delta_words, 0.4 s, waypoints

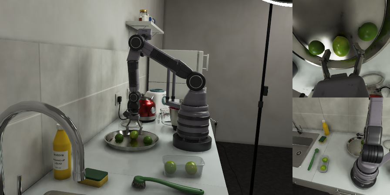R -54 414 1343, 0 100 0, -97 0 23, 63. Camera 457, 1 16 99, 100 -3 0

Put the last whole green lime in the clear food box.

R down 2 close 29
